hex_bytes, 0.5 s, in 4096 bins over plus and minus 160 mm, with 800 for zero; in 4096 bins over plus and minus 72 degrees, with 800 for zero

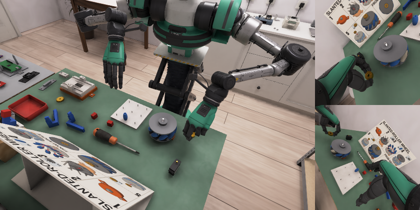R -129 421 592, 0 100 0, 0 0 -100, 96, tips 15 -12 123, 21 106 124, 4 106 125, -13 107 122, -28 104 102. L 153 533 407, 0 100 0, 65 0 76, 22, tips 15 -29 124, 24 -66 126, 6 -67 126, -10 -43 56, -22 -42 51. Base. Camera 1408, 3 69 72, 100 -4 0

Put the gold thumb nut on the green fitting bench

8008008008008008000008008008008008008008008008008008008008008008007EA81497A7FC800805C7E7ED90484A81677D81F80376D82D800800800800800800800800800
